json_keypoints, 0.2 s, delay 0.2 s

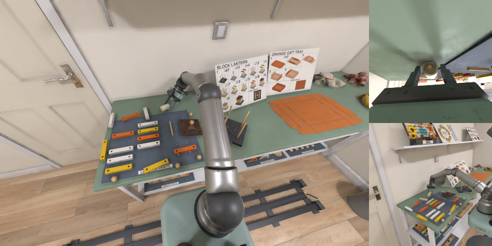R 666 105 22, -29 65 -71, -91 -40 0, 51. Base. Camera 9 133 588, 64 -15 -75, -22 -98 0
{"arm": {"points": [700.5, 27.7, 107.2, 698.9, 119.8, 22.5, 633.5, 91.0, 22.5]}, "base": [0.0, 0.0, 0.000]}

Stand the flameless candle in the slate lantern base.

{"arm": {"points": [700.2, 27.6, 106.8, 687.2, 114.6, 22.0, 644.7, 96.0, 22.0]}}
